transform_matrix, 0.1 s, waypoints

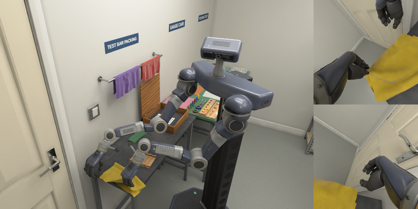R 714 -127 877, 9 4 -100, 90 43 10, 25, tips 15 27 124, 21 66 126, 4 67 125, -13 67 121, -28 69 109. L 561 8 875, -6 -2 -100, -96 -28 7, 0, tips 13 -46 124, 22 -51 126, 6 -51 127, -13 -47 122, -28 -49 109. Base. Camera 795 839 1831, -38 -79 -48, -90 43 1
right matrix: -0.430 0.898 0.088 0.714 0.903 0.428 0.043 -0.127 0.001 0.098 -0.995 0.877; gripper: 0.025; thumb: 0.015 0.027 0.124; index: 0.021 0.066 0.126; middle: 0.004 0.067 0.125; ring: -0.013 0.067 0.121; little: -0.028 0.069 0.109
left matrix: 0.277 -0.959 -0.064 0.561 -0.961 -0.276 -0.018 0.008 -0.001 0.066 -0.998 0.875; gripper: 0.000; thumb: 0.013 -0.046 0.124; index: 0.022 -0.051 0.126; middle: 0.006 -0.051 0.127; ring: -0.013 -0.047 0.122; little: -0.028 -0.049 0.109
base: 0.000 0.000 0.000

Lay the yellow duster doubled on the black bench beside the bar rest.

right matrix: -0.421 0.902 0.095 0.713 0.907 0.419 0.043 -0.127 -0.001 0.104 -0.995 0.877; index: 0.021 0.067 0.125
left matrix: 0.297 -0.953 -0.057 0.548 -0.955 -0.296 -0.022 -0.005 0.004 0.060 -0.998 0.874; gripper: 0.001; thumb: 0.020 -0.084 0.102; index: 0.018 -0.026 0.114; middle: 0.005 -0.037 0.119
base: 0.011 0.009 0.006
